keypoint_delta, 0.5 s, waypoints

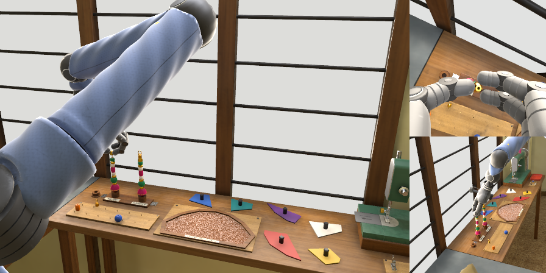R -330 507 1259, 14 90 42, 98 -17 4, 5, tips 0 -16 159, 15 8 159, -15 15 161. Camera 1493, 0 33 94, 100 -1 0

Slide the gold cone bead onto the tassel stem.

R499511500506498499495500499t500503499i500500500m500496498
